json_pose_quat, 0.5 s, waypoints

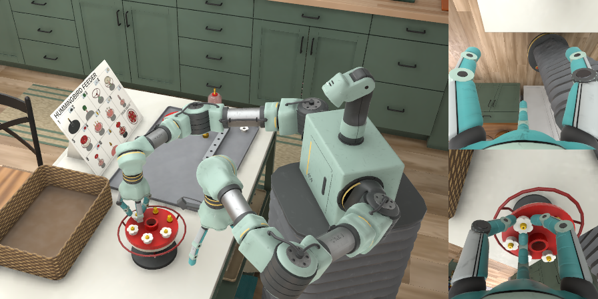R 614 -189 141, 2 0 -100, -93 37 -2, 30, tips 0 -22 147, 20 11 146, -20 12 146. L 430 144 324, 0 0 -100, 0 -100 0, 142, tips 0 82 147, 71 -41 147, -71 -41 147. Base. Camera 633 1031 1362, -19 -76 -63, -97 23 1
{"right": {"position": [0.614, -0.189, 0.141], "rotation": [0.006, -0.561, 0.828, -0.006], "gripper": 0.030, "thumb": [0.000, -0.022, 0.147], "index": [0.020, 0.011, 0.146], "middle": [-0.020, 0.012, 0.146]}, "left": {"position": [0.430, 0.144, 0.324], "rotation": [0.000, -1.000, 0.000, 0.001], "gripper": 0.142, "thumb": [0.000, 0.082, 0.147], "index": [0.071, -0.041, 0.147], "middle": [-0.071, -0.041, 0.147]}, "base": [0.000, 0.000, 0.000]}

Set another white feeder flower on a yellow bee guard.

{"right": {"position": [0.614, -0.189, 0.139], "gripper": 0.029, "thumb": [0.000, -0.023, 0.147], "index": [0.021, 0.011, 0.146], "middle": [-0.021, 0.012, 0.146]}, "left": {"rotation": [0.000, -1.000, 0.000, 0.000]}, "base": [0.000, 0.000, -0.001]}
